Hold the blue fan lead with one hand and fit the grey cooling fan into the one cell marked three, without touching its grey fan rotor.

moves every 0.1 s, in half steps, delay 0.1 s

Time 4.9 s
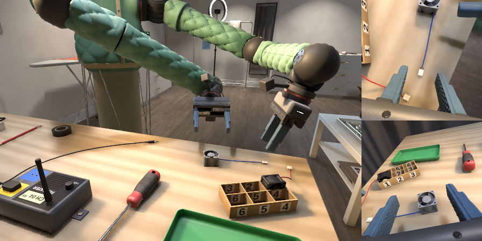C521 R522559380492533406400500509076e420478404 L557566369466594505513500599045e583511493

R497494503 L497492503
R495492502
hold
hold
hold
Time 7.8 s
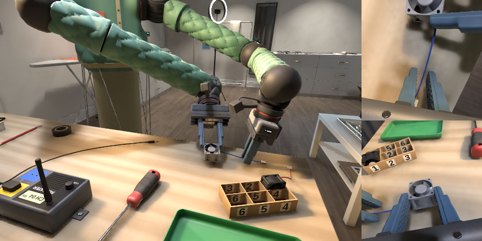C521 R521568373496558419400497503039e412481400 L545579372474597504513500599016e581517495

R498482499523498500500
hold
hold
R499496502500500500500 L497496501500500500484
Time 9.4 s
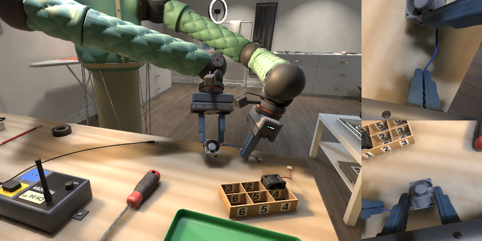C521 R521565372497586448400495497039e402480395 L544576373465594503507500600001e582518497

R497500497538496501500 L498490512499484515500
R497502497538496501500 L497492514500482513500
R497504497538496501500 L497492514499480508500e503506514
R498504499538496501500 L495494513500480506500e503502514
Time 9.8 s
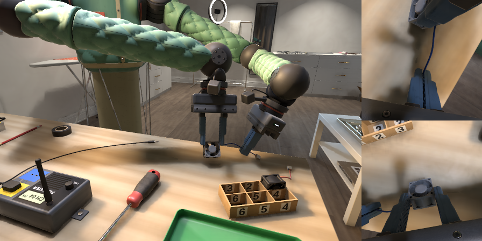C521 R521566370497596474400495493039e399484395 L544575376456590498495500600001e583519503

R499504497538496501500 L497496514499478502500
R499506497538496501500 L495496515500476500500
R498510499537496503500 L494496517500472500500
R497508497537496503500 L496496518500470500500
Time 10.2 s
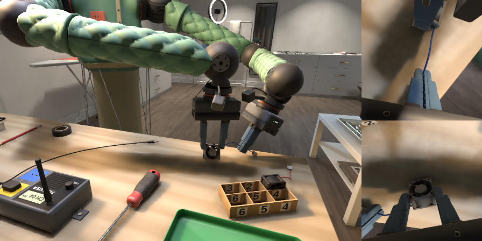C521 R522569370496600504401497488039e401491398 L543575379456589489476500597001e586518510

R497508497535496502500 L493498519500470500500
R497508497535496502500 L491498518500470500500
R498506499529498502500 L492498516500476500500
R497504501519498500500 L492496510499482502500
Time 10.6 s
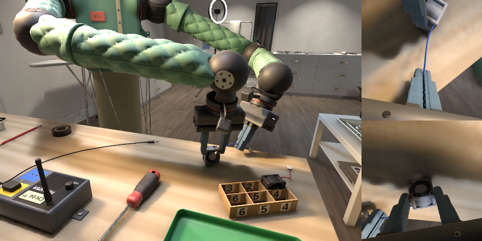C521 R522571369494596526401498485039e406495401 L542575382459589481458500591001e588518516

R497502501509498499500
R496502501503500499511 L497496503500496500500
R497500501
hold
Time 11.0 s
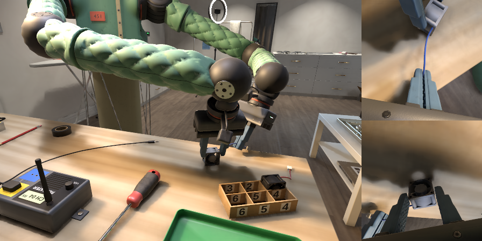C521 R522572369495595532401499485050e409497403 L542575382460589479453500588001e589518519

hold
R497498503498500499500
R497498503488500498500
R497498503478500496500
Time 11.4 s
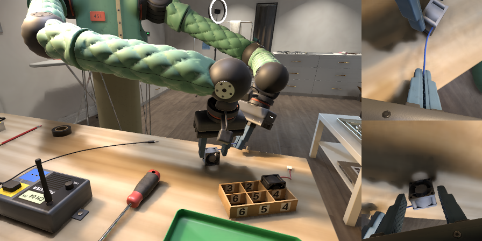C521 R522572369495596529401499485050e408497402 L542575382460589479453500588001e589518519

R497496503472500496500
R496498505470500495500
R498498506470500495500
R497498503469502493500
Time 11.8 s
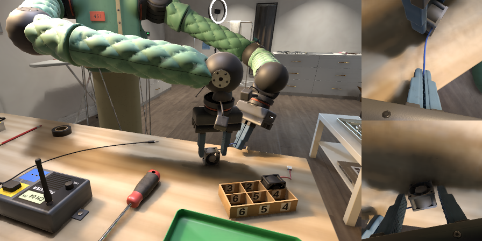C521 R521572369497599511401499485050e403495399 L542575382460589479453500588001e589518519

R499496504470502494500
R496496501472500494500
R499496504482500498500
hold
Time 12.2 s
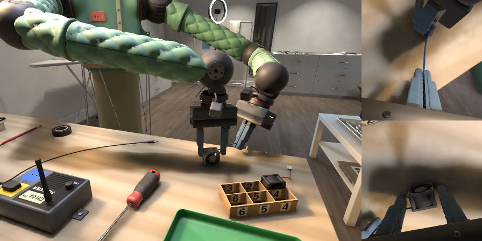C521 R521573369501600491401500486050e398491396 L542575382460589479453500588001e589518519

hold
R497496501500500500479
hold
hold
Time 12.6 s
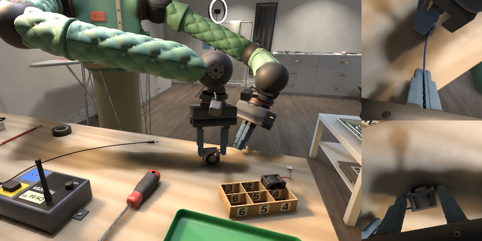C521 R522573369501599489401500486039e398491396 L542575382460589479453500588001e589518518

hold
hold
hold
R498468493 L500468494
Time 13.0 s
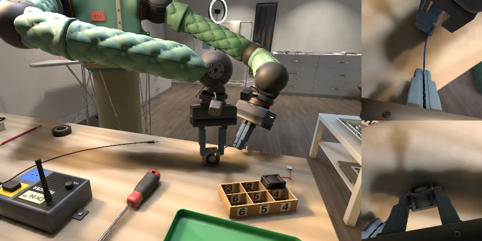C521 R521573369501599489401500486039e398491396 L542575382460589479453500588001e589518519

R500442481 L502442482
R505432463 L504432465
R507444451 L504448453501498498500
R510460438 L507462439501496498500
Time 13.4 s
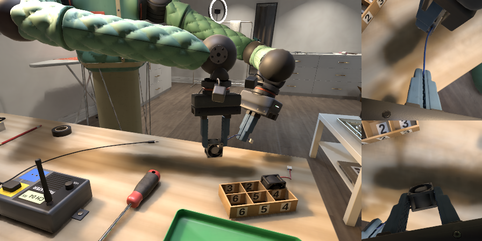C521 R523562363501599490401500486039e399485395 L543564376460589478452500588001e588516513

R512470430 L510472431500496500500
R512480426 L511482428500494500500
R511488423 L511490428498492499500e466502422
R511498429 L507500432498492499500
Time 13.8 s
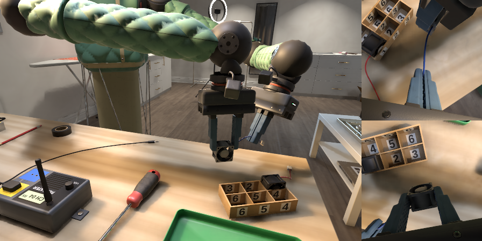C521 R525558349501600490401500486039e405483397 L545561363461589477449499586001e584516503

R508506437 L507506441498492499500
R506516449 L502516452499490497500
R503520463 L502522465499490497500
R501518479 L500520481500492500500
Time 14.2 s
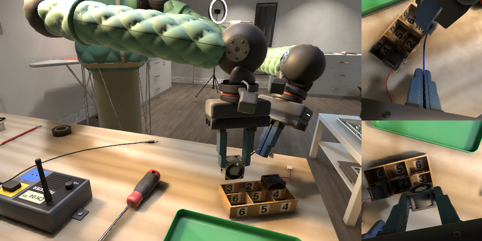C521 R528562336501600490401500486039e417485403 L547565350463589474444500583001e578517491

R498512493 L498512495500494500500
R496506501498502499500 L497504501
hold
L497496501
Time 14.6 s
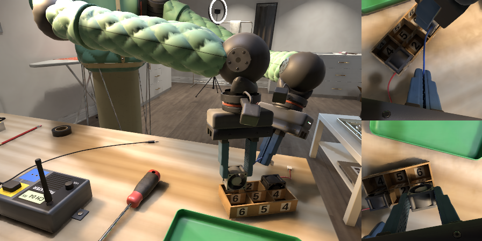C521 R528564334501599489401500487039e418486404 L547567349463589474441500581001e578518491

hold
hold
hold
hold
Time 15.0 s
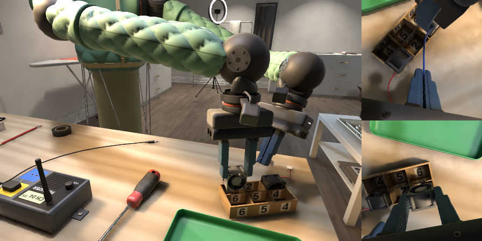C521 R528564334501599489401500487039e419486405 L547567349463589474441500581001e578518491

R494498504 L497498501
R494502504 L497500503
R495506502 L497502503
R497508503 L499502502
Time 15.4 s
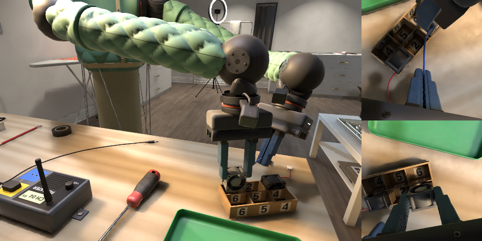C521 R528565334501599489401500487039e419486405 L547568349463589474441500581001e578519491

R496510505 L499504502
R496512505 L497506501
R495516502 L497510501
R495518502 L497510501
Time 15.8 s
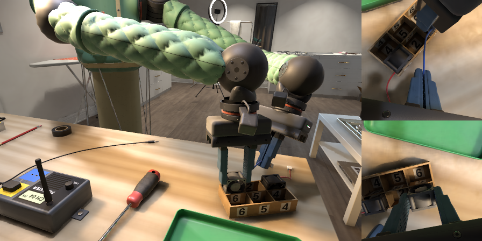C521 R528568334501599489401500487039e419488405 L547570349463589473441500581001e577519491

R495516502 L497508501
R496508505 L497504501
R494502504
hold
